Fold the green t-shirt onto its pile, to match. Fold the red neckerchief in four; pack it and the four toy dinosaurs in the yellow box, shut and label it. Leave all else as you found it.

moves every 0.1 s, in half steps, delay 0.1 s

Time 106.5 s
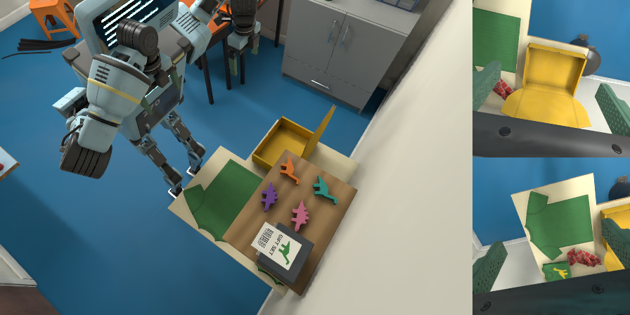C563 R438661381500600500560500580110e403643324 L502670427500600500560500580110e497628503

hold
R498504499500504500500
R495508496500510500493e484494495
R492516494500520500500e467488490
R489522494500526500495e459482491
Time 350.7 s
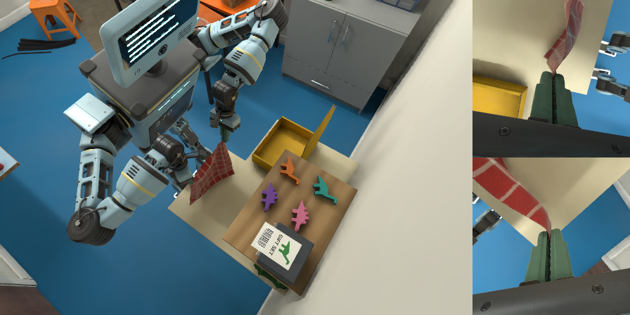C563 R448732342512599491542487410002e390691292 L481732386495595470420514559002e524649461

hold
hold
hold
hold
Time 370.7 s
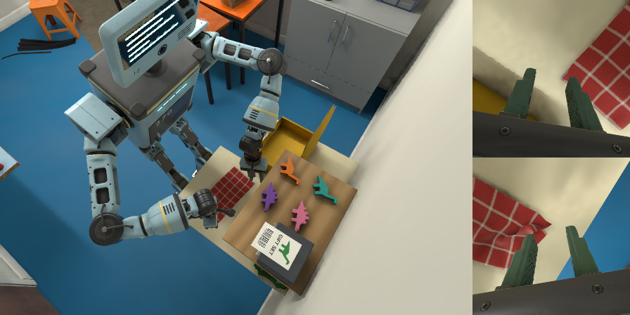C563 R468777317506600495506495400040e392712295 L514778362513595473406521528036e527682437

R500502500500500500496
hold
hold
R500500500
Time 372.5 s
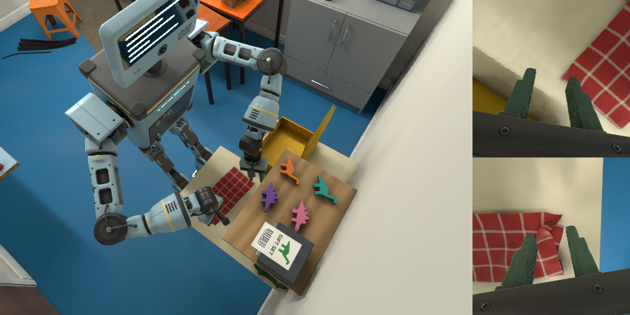C563 R466780321502600496445498416035e394716296 L513778362513595473406521528036e527681437

R497512510504534501500
R500512510503534500500
R500514510502534501500 L500500500
R498514509502534501503
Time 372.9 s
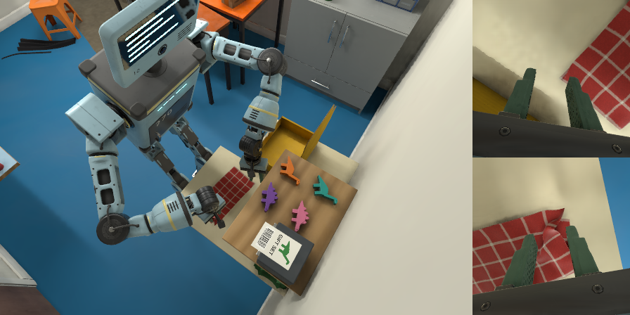C563 R466783323501600498425499433035e394719298 L513778362513595473406521528036e527682437

R499512507502534501500
R500514510503534500496
R500516510503534500500
R500518510502534501500
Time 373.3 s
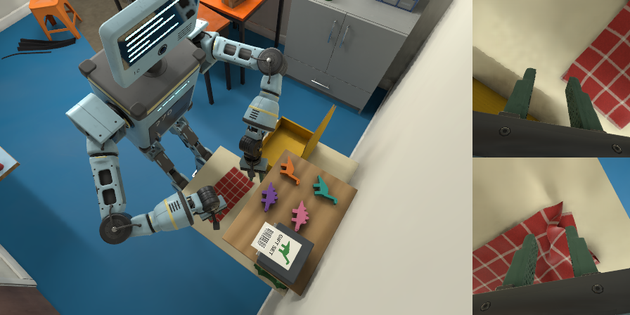C563 R466786325500600499411500455034e395722299 L513778362513595473406521528036e527682437

R500522513502534501500
R501526511500534500500
R501526508500530500500
R499524507500526500500
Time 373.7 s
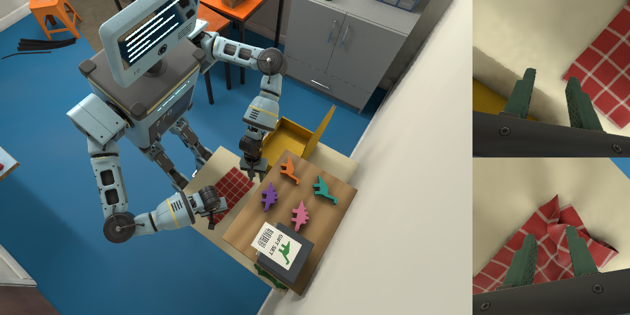C563 R466792327500600500402500479034e395726301 L514778362513595473406521528036e527682437

R499520504500516500500
R500516500
R500512497
R498508499500500500506e501496498
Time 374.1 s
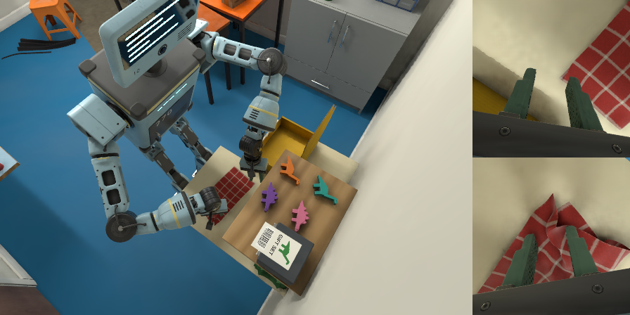C563 R466795328500600500401499486034e395728302 L514778362513595473406521528036e527682437

hold
hold
R500500500
R500500500500498500508
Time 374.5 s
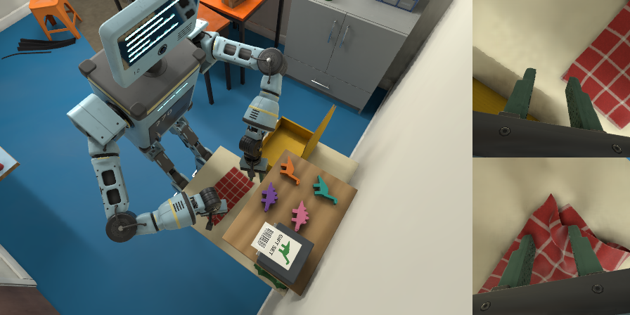C563 R466796328500600500401500486040e395727301 L514778362513595473406521528036e527682437

hold
R500500500500500500508
hold
hold
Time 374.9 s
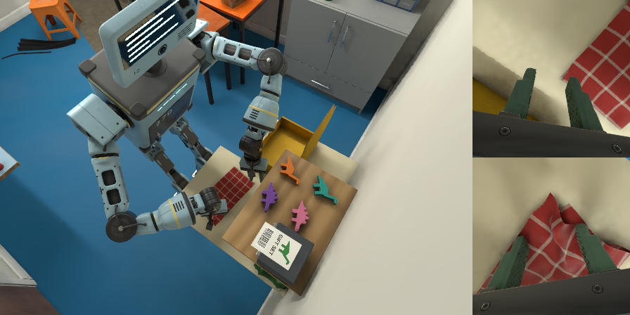C563 R466796328500600500401500485056e395727301 L514778362513595473406521528036e527682437

hold
R498480499
R496456499
R489438494500496500500
R480432487500490500503
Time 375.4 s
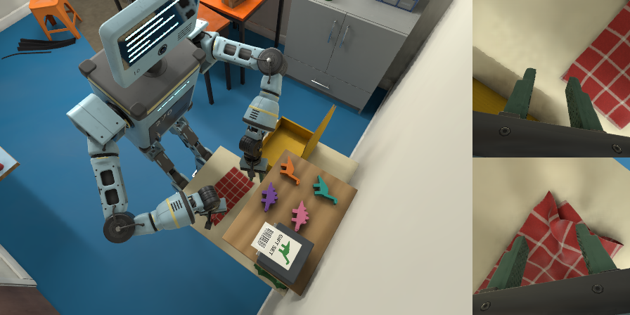C563 R465787327500600499401500484056e394724299 L514778362513595473406521528036e527682437

R468432470500482500500 L491502498500494500500
R456438456500476500493 L484502495503486502500
R443446443500472500500 L474502495504476505500
R437452438500472500500 L468504493505470506500
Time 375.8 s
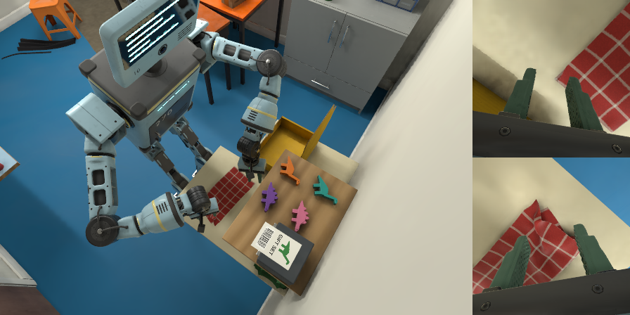C563 R456774318500600499405500468052e382715295 L510779361514596475403519518036e525682434

R434466438500472500500 L463506492507468508500
R433480443499472502495 L463504492505468509504e482504471
R432490450494470498500 L463504492504468508500
R431496459491468493500 L465504493505468506497
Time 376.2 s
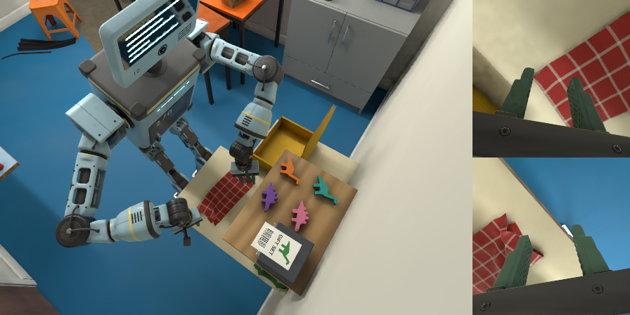C563 R441768306501600498415500448047e365707294 L502780359513598482401512495040e522684428

R426500465491468493500 L463504492507468508500
R421502471491468493495 L462506491505468509500
R414502477489470491500 L463506492504466508500
R412500483491470493500 L463504492505466506500
